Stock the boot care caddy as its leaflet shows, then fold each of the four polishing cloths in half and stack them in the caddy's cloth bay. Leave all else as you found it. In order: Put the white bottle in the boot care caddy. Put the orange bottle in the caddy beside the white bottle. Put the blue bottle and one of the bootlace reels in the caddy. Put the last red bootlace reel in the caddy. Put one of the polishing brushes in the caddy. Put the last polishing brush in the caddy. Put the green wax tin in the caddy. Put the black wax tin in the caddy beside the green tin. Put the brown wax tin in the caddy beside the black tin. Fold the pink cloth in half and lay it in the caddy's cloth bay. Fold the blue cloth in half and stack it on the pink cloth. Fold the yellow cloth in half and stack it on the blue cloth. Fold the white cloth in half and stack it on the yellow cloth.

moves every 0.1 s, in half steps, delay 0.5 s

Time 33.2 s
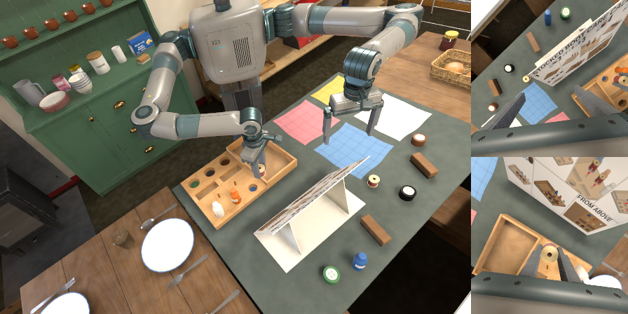C549 R480703396500600500446500416037e393629413 L556667389500600500400500496128e609611447

B513499473
B507500487
hold
hold
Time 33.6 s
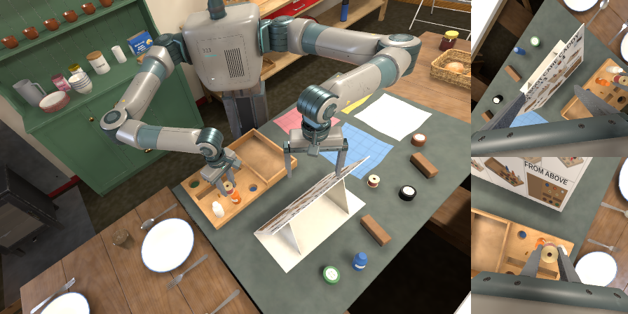C549 R452703383500600500431500427037e371629416 L524667362500600500401500515128e589611411

hold
hold
hold
hold
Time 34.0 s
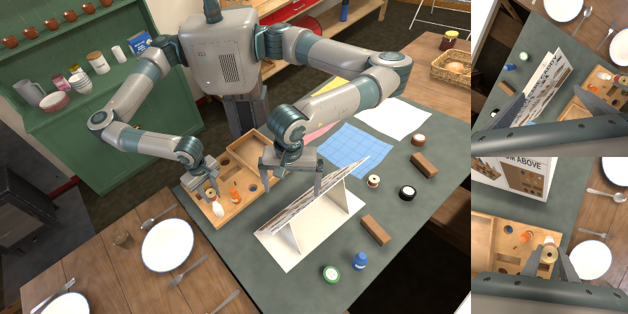C549 R441703380500600500427500432037e365629417 L512667354500600500402500521128e583611402

hold
hold
R493500506 L510498498500498500496
R485506508500502500500 L522500487500496500487
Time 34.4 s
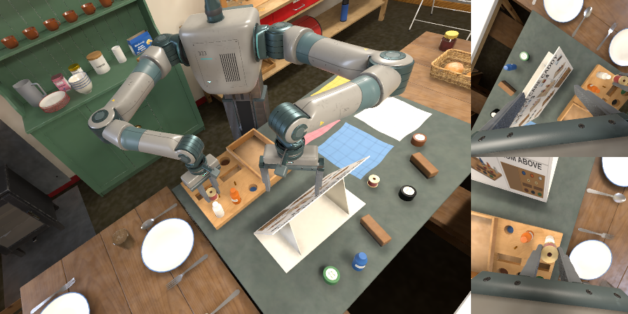C549 R442703380500600500427500432037e365630417 L513667354500600500402500521128e583611402

R472514513500504500500 L547504473500490500500
R461520517500504500500 L569506459500486500488
R452524522500506500500 L589508448498482500500
R446526525500506500500 L599508442498480500489
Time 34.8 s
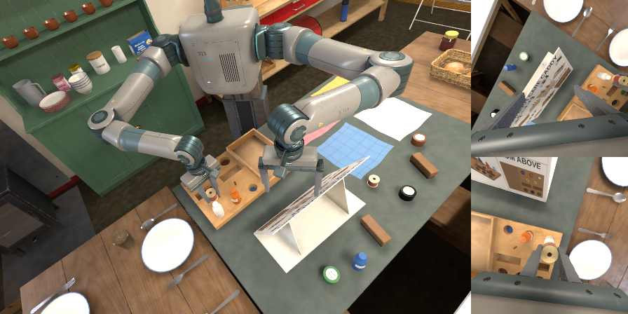C549 R442703380500600500427500432037e365629417 L513667354500600500402500521125e583611402

R445528527500508500500 L603508439498480499500
R443530528500506500500 L603512439500480498490e510504508
R442532526500506500500 L597522440500480498500e502506501
R442530526500506500500 L593534441498480499494e500508500
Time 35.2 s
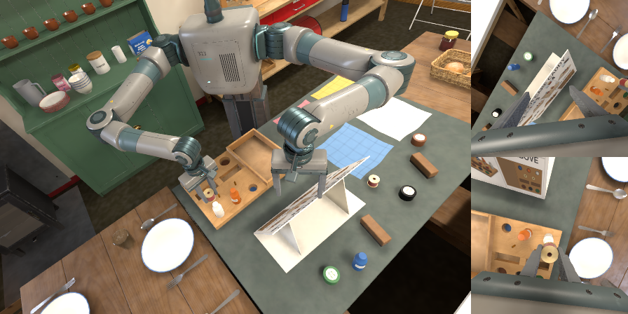C549 R436707382500600500425500434037e360631420 L524668347500600501401499514103e586612404

R446528525500506500500 L586552447498480499500
R452524522500506500500 L580566448498480499495
R463518517 L572578455498482499500
R472514513500504500500 L561586461498484499500
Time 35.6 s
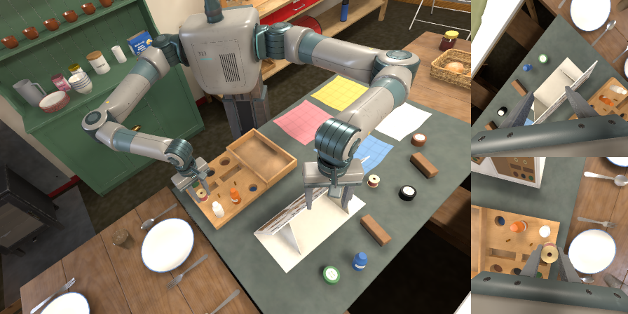C549 R428711386500600500423500436037e351634425 L539670338499600501400499504082e589613406

L543594473498488499500
R491502506 L527598483498492499500
L513602493
L505604497e484546492
